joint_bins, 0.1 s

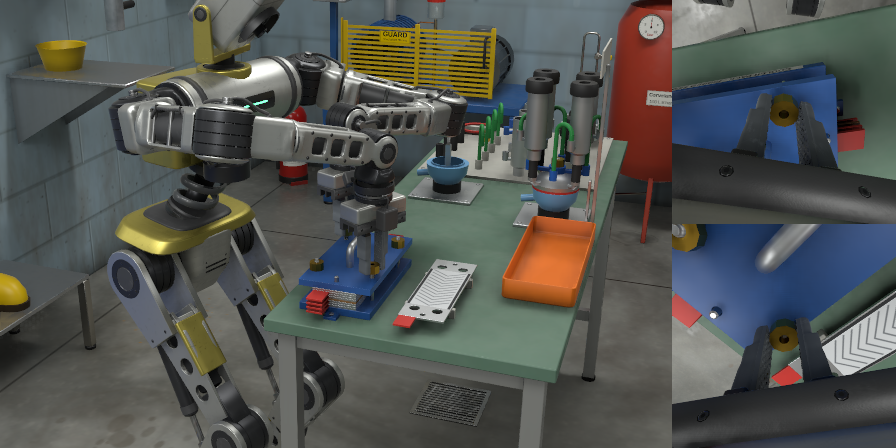R joints 101 20 -108 100 -82 75 -90, 411 -38 68, -1 0 -100, 22 98 -1, 24. L joints 76 32 -82 134 81 -98 94, 269 77 69, 0 0 -100, 12 99 0, 24. Torso joints 323. Base. Camera 1244 -1231 708, -57 74 -36, 80 61 0

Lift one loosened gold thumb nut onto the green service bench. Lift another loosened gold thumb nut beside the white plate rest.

130 129 130 128 130 130 130 0 131 128 132 128 133 126 126 0 128 128 128 128
